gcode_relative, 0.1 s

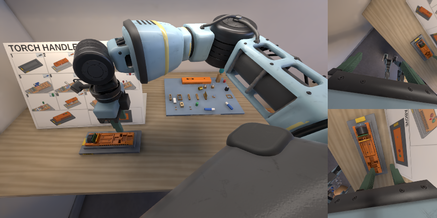R 493 -61 83, 1 0 -100, 84 -54 0, 42. L 469 288 265, 0 0 -100, 0 -100 0, 110. Base. Head -34 48. Camera 219 -44 411, 55 -38 -74, -56 -83 0

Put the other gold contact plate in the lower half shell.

T1 G91 G1 X-6.2 Y-31.1 Z0.6 A0.0 B0.0 C0.0 S43.9
